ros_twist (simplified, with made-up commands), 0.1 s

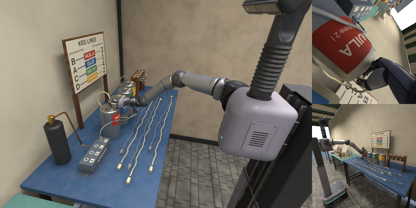R 702 -326 224, 98 -20 0, 20 97 11, 9, tips 10 28 104, 20 51 106, 5 49 106, -8 36 47. Base. Camera 288 524 726, 14 -87 -48, -98 -18 5

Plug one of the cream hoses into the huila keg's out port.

twist: {linear: {x: 0.000, y: 0.000, z: 0.000}, angular: {x: 0.00, y: 0.00, z: 0.00}}
gripper: {position: 0.017}
thumb: {thumb_x: -0.004, thumb_y: -0.075, thumb_z: 0.011}
index: {index_x: 0.001, index_y: 0.059, index_z: -0.001}
middle: {middle_x: 0.004, middle_y: 0.057, middle_z: 0.008}
ring: {ring_x: 0.000, ring_y: -0.023, ring_z: 0.024}
cmd_vel: {linear: {x: 0.000, y: 0.000}, angular: {z: 0.00}}
